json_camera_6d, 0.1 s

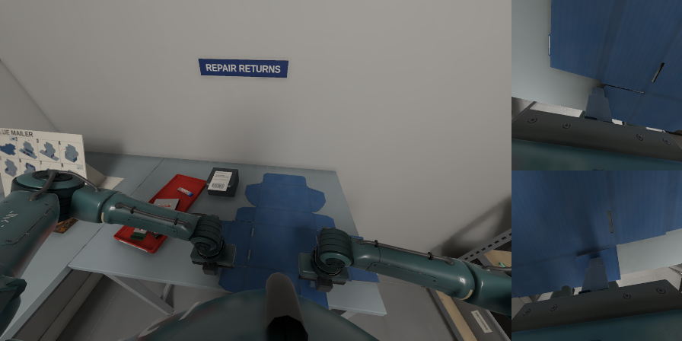R 163 319 488, 0 76 64, 99 8 -9, 0. L -113 300 523, -1 76 65, 99 9 -8, 0. Base. Head 7 40. Camera 579, 0 -76 -64
{"right": {"position": [0.163, 0.319, 0.488], "rotation": [0.123, -0.639, 0.759, 0.992, 0.079, -0.094], "gripper": 0.000}, "left": {"position": [-0.113, 0.300, 0.523], "rotation": [0.121, -0.640, 0.759, 0.992, 0.089, -0.084], "gripper": 0.000}, "base": [0.000, 0.000, 0.000], "head": [0.119, 0.701]}

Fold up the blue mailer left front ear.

{"right": {"position": [0.162, 0.326, 0.494], "rotation": [0.121, -0.636, 0.762, 0.993, 0.085, -0.087], "gripper": 0.000}, "left": {"position": [-0.101, 0.292, 0.515], "rotation": [0.128, -0.639, 0.758, 0.992, 0.072, -0.106], "gripper": 0.000}, "base": [0.000, 0.000, 0.000], "head": [0.119, 0.701]}
